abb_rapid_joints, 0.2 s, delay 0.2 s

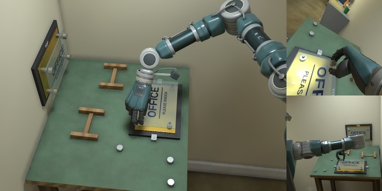R joints 42 90 -66 93 127 -48 -74, 418 -415 908, -1 0 -100, 57 82 0, 28, tips 15 26 124, 24 68 126, 7 69 125, -10 40 66, -22 39 59. Torso joints 748. Base. Camera 597 399 1919, -15 -67 -73, -98 21 1
MoveAbsJ [41.7,89.7,-66.2,93.3,127.3,-48.0,-73.6], vmax, fine, tool0;
g_MoveTo 27.7;
Set_thumb [15.0,25.6,124.4];
Set_index [24.1,67.8,125.7];
Set_middle [6.6,68.7,125.4];
Set_ring [-9.9,40.2,65.9];
Set_little [-21.5,39.1,59.4];
Set_torso [747.7];
Set_base [0.0,0.0,0.0];

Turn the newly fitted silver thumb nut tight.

MoveAbsJ [52.0,74.5,-65.5,75.9,118.6,-88.4,-112.0], vmax, fine, tool0;
g_MoveTo 25.0;
Set_thumb [15.0,26.6,124.4];
Set_index [23.4,65.8,125.0];
Set_middle [6.6,66.7,125.4];
Set_ring [-10.0,40.6,65.3];
Set_little [-21.2,39.2,59.4];
Set_torso [746.8];
Set_base [-0.1,0.0,0.0];
